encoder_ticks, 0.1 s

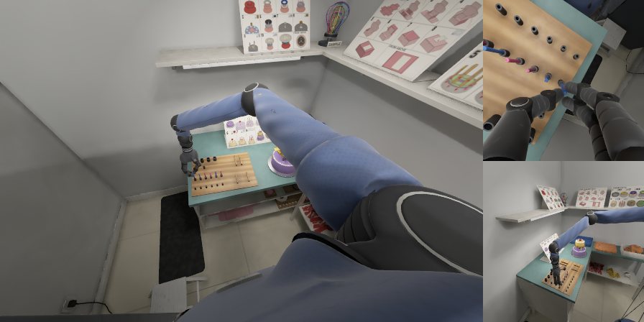R joints 84 18 -112 67 -65 11 43, 870 -78 87, -11 9 -99, -16 98 11, 0, tips 0 -10 176, 15 10 178, -15 7 177. Torso joints 915. Base. Camera 131 -42 910, 60 -33 -73, -48 -88 0
2998,2248,768,2815,1314,2174,2533,0,0,-10,176,15,10,178,-15,7,177,915,0,0,2048

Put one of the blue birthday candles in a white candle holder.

3035,2290,778,2875,1289,2180,2544,0,0,-7,175,15,5,177,-15,7,177,914,0,0,2048
